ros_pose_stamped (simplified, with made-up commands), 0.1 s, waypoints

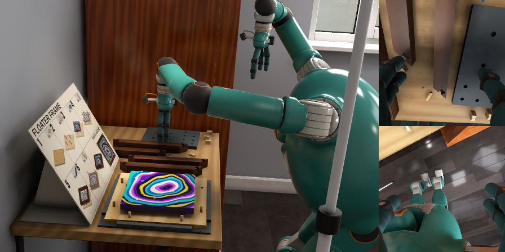R 281 -177 283, 0 0 -100, -17 -99 0, 113, tips 0 -65 145, 12 64 147, -12 65 146. L 571 28 78, 0 0 -100, 20 -98 0, 100, tips 0 59 150, 12 -58 150, -12 -58 150. Base. Camera 123 1587 736, 21 -91 -36, -97 -24 5
right_pose: {position: {x: 0.2812, y: -0.1771, z: 0.2832}, orientation: {x: 0.996, y: -0.086, z: 0.001, w: 0.001}}
right_gripper: {position: 0.1126}
right_thumb: {thumb_x: 0.0000, thumb_y: -0.0651, thumb_z: 0.1453}
right_index: {index_x: 0.0115, index_y: 0.0644, index_z: 0.1468}
right_middle: {middle_x: -0.0115, middle_y: 0.0649, middle_z: 0.1463}
left_pose: {position: {x: 0.5709, y: 0.0281, z: 0.0777}, orientation: {x: -0.995, y: -0.103, z: -0.002, w: 0.000}}
left_gripper: {position: 0.0998}
left_thumb: {thumb_x: 0.0000, thumb_y: 0.0591, thumb_z: 0.1496}
left_index: {index_x: 0.0115, index_y: -0.0581, index_z: 0.1505}
left_middle: {middle_x: -0.0115, middle_y: -0.0576, middle_z: 0.1502}
base: {forward: 0.0000, left: 0.0000, turn_left: 0.000}

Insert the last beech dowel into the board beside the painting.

right_pose: {position: {x: 0.2806, y: -0.1770, z: 0.2833}, orientation: {x: 0.996, y: -0.089, z: -0.005, w: -0.001}}
right_gripper: {position: 0.1124}
right_thumb: {thumb_x: 0.0000, thumb_y: -0.0653, thumb_z: 0.1453}
right_index: {index_x: 0.0115, index_y: 0.0631, index_z: 0.1475}
right_middle: {middle_x: -0.0115, middle_y: 0.0649, middle_z: 0.1462}
left_pose: {position: {x: 0.5708, y: 0.0287, z: 0.0782}, orientation: {x: -0.995, y: -0.105, z: -0.001, w: 0.002}}
left_gripper: {position: 0.1261}
left_thumb: {thumb_x: 0.0000, thumb_y: 0.0756, thumb_z: 0.1453}
left_index: {index_x: 0.0115, index_y: -0.0736, index_z: 0.1468}
left_middle: {middle_x: -0.0115, middle_y: -0.0741, middle_z: 0.1467}
base: {forward: 0.0001, left: -0.0006, turn_left: 0.000}
